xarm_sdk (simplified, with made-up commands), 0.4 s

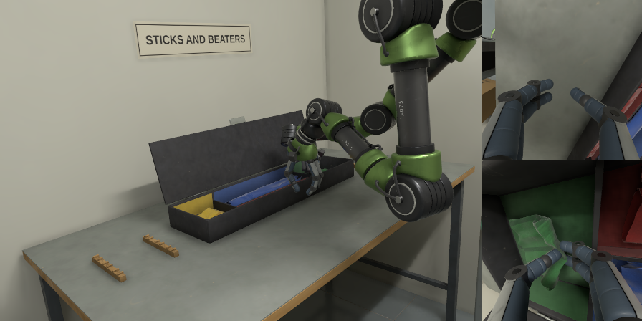R 663 -254 840, 2 -37 -93, 0 93 -37, 0, tips 0 -8 143, 12 5 145, -12 5 145. L 392 161 932, 0 0 -100, 98 21 0, 26, tips 0 22 146, 12 -21 147, -12 -21 147. Base. Camera -292 1021 1295, 72 -65 -24, -68 -73 -8
right.set_servo_cartesian([662.8, -254.2, 839.9, -158.1, 1.2, -179.3])
right.set_gripper_position(0)
right.move_thumb(0.0, -8.5, 142.6)
right.move_index(11.5, 5.2, 145.1)
right.move_middle(-11.5, 4.5, 145.0)
left.set_servo_cartesian([392.5, 161.0, 932.3, -179.9, 0.0, 102.2])
left.set_gripper_position(177)
left.move_thumb(0.0, 22.2, 145.6)
left.move_index(11.5, -21.0, 146.7)
left.move_middle(-11.5, -21.3, 146.7)
base.move(0.0, 0.0, 0.0)

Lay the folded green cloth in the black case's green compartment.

right.set_servo_cartesian([662.5, -259.6, 842.4, -159.2, 1.1, -179.3])
right.set_gripper_position(207)
right.move_thumb(0.0, -23.7, 145.5)
right.move_index(11.5, 26.1, 146.8)
right.move_middle(-11.5, 23.9, 147.0)
left.set_servo_cartesian([392.4, 160.6, 932.4, -179.9, 0.0, 102.1])
left.move_thumb(0.0, 22.0, 145.5)
left.move_index(11.5, -21.1, 147.1)
left.move_middle(-11.5, -21.3, 146.8)
base.move(0.0, 0.1, 0.0)
